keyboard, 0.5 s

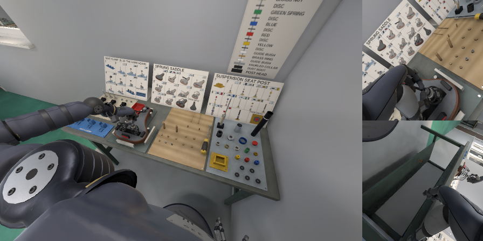R 233 746 -12, 52 30 80, -86 22 47, 96, tips 15 -12 123, 21 106 124, 4 106 125, -13 107 122, -28 104 102. L -276 522 436, 0 100 -1, -61 -1 -79, 0, tips 18 -35 106, 19 -55 108, 7 -45 63, -10 -43 56, -22 -42 51. Head 32 49. Camera 1448, 0 75 66, 100 0 0

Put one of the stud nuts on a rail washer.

L> d4 w1 e43 index 0 1 -2
